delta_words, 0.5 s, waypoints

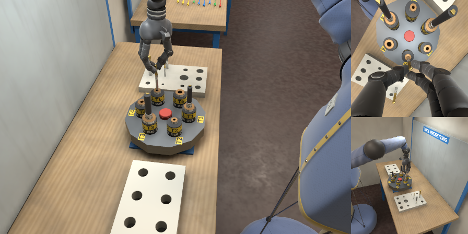R -73 565 854, -7 100 -4, -90 -8 -42, 0, tips 0 -11 177, 15 13 179, -15 5 177. Base. Camera 805, 0 70 72, 100 0 0

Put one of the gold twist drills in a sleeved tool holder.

R down 6 tipaway 0t500505498i500494498m500500500 B500500500
